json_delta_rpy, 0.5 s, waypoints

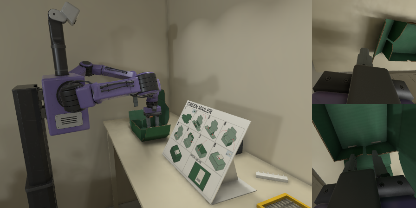R 504 -38 81, 1 0 -100, 99 -12 1, 41. L 547 334 143, -2 -19 -98, -12 -97 19, 0. Base. Camera -21 -1144 476, 44 88 -21, 89 -45 -4

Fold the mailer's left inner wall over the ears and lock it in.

{"right": {"position": {"x": -0.6, "y": 0.1, "z": -7.9}, "rotation": {"roll": -0.1, "pitch": 0.3, "yaw": -0.6}, "grip": 0.44}, "left": {"position": {"x": -0.3, "y": -44.7, "z": -50.0}, "rotation": {"roll": -9.2, "pitch": 1.6, "yaw": -0.1}}}
